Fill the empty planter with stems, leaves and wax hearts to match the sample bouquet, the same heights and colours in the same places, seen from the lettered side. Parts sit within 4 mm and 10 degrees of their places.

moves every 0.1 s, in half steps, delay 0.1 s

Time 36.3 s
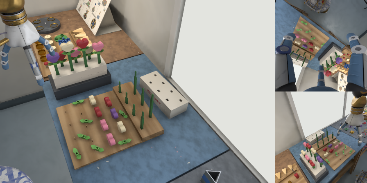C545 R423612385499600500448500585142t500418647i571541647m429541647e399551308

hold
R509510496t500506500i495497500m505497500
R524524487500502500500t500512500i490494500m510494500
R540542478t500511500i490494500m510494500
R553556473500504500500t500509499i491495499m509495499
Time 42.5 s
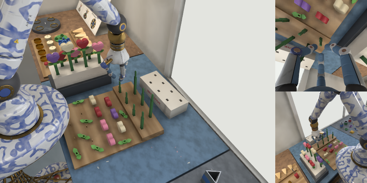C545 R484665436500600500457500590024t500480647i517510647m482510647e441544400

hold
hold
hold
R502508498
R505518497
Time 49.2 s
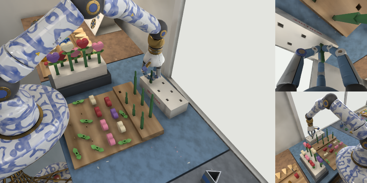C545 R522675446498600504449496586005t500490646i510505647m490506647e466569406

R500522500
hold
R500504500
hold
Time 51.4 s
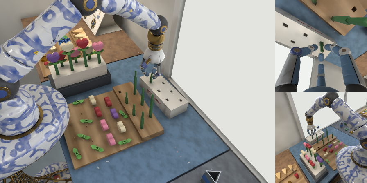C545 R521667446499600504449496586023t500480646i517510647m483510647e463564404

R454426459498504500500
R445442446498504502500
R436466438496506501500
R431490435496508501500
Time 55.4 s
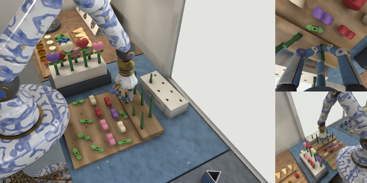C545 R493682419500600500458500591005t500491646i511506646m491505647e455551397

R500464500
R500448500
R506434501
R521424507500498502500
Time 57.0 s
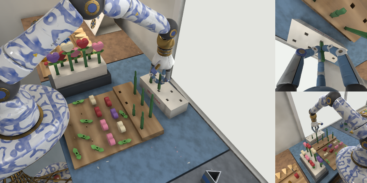C545 R530668433500600500449500586005t500491646i511506646m491505647e467566399

Rt500502499i493498497m507499497
R500502498502498500500
R502506498506498501500
R502510498509498504500
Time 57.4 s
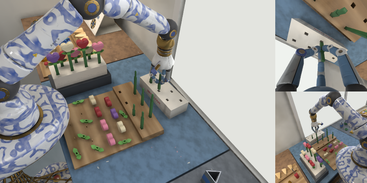C545 R530668433500600501448499586005t500491646i511506646m491505647e467566399

R502514498
R500516498m507499497
R500518500
R500522500
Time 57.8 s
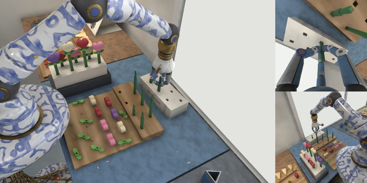C545 R530671433498600504448495585005t500491646i511506646m491505647e469568397

R500526500
R500530500
R500528500
R500522500
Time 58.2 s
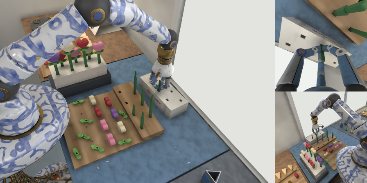C545 R531677433498600504448495585005t500491646i511506647m491505647e471571398

R500512500
hold
hold
Rt500501499i495499497m505499498
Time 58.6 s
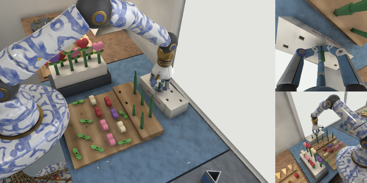C545 R531679433498600504448495585005t500491646i511506646m491505647e472572398

Ri498500499m502500499
Rt500499500i501500500m499500500
Rt500499500i501501500m499501500
Rt500498500i502501500m498501500
Rt500497500i502501500m498502500
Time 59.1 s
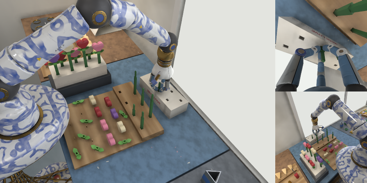C545 R531679433498600504448495585008t500490646i512507647m489505647e471572398

Rt500494500i505503500m495503500
Rt500493501i504502500m495503500
hold
Ri501501500
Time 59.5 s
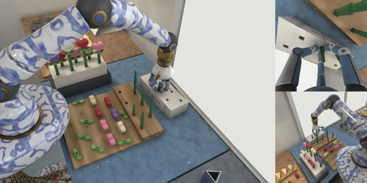C545 R531679433498600504448495585019t500483646i516509646m485508647e471572398

R500496500m499501500
R500480500
R498460500t500498500i501501500m499501500
R497438497
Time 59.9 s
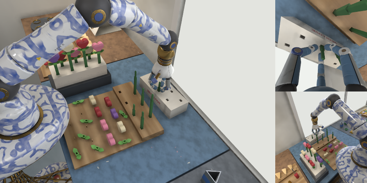C545 R531676433498600504448495585021t500481647i517509646m484509647e471571398

R492422490
R475424474500502500500
R457436455498504500500
R442456440496506499500
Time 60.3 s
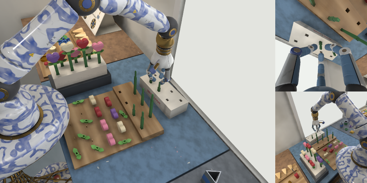C545 R527661429499600504449496586024t500480647i517510647m483510647e465561394

R432476429496508501500
R429496426496508501500
R429512426496508501500
R434532430496508501500
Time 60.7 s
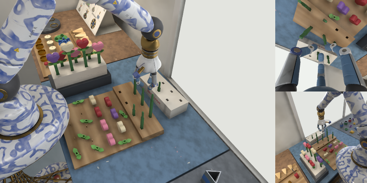C545 R512657413500600502454498589024t500480647i517510647m483510647e454547387

R444548440498506500500
R463552463498504500500
R480546481e514510511
R494528492
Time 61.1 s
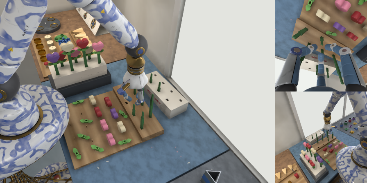C545 R501667402501600500458500591024t500480647i518510647m483510647e450543383

R498510498
hold
hold
R500508502
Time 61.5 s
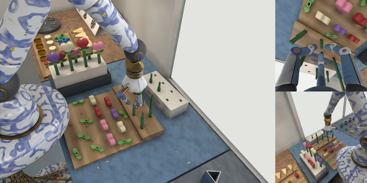C545 R501669402500600500458500591024t500480647i518510647m483510647e452544384

R500518502
R502534500
R500544500
R500542500
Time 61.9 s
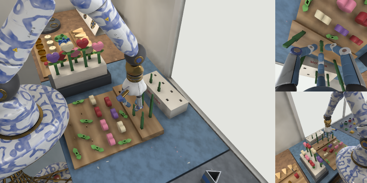C545 R501675402500600500458500591024t500480647i518510647m483510647e454547385

R500534500t500503500i498499500m502499500
R500524500t500503498i496498498m504498498
R500514500t500502500i498499500m502499500
R500506500t500502499i497498499m503498499
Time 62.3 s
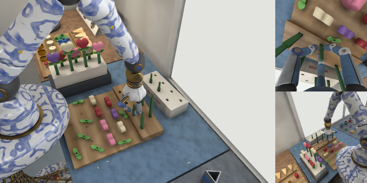C545 R501682402500600500458500591019t500482646i515509646m485509646e459551387

Rt500504499i496498498m505497498
Rt500501500i500499500m501499500
Rt500500501i500500501m501500501
Rt500502502i499499502m501499502
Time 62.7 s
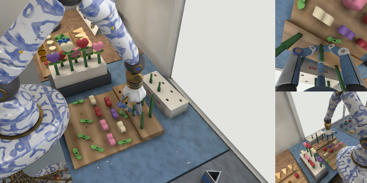C545 R501682402500600500458500591014t500484646i513508645m488507645e459551387

Rt500503501m503498501
Rt500505500i496498500m504498500
Rt500506500i495498500m505497500
Rt500506500i498499500m503498500
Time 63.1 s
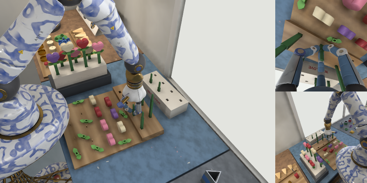C545 R501682402500600500458500591009t500488647i512507647m490506647e459551387

Rt500501499i498499499m502499499
Rt500503497i494496496m507497495
Ri492496495m508496495
Ri493497496m507497496
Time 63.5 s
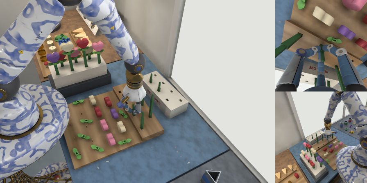C545 R501682402500600500458500591005t500490646i511506647m491505647e459551387

hold
Ri494498498m507498497
hold
R500496500i494498497
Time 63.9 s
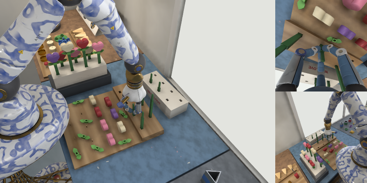C545 R501682402500600500458500591005t500490646i511506646m491504647e459551387

R500482500
R498466500
R498450500
R502438500
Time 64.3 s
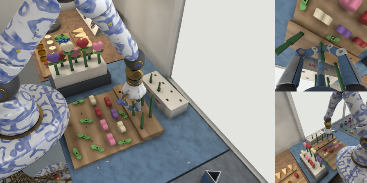C545 R501677402501600500458500591005t500490646i511506646m491504647e457549386

R511424505
R524414510500498502500
R543422518500496502500
R564436527500494500500
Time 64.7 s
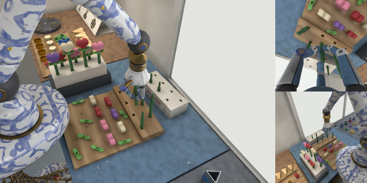C545 R505660403500600500457500590005t500490646i511506646m491504647e449542383

R578460534500494500500
R586482538500494500500
R588506538500494500500
R586526538500494500500
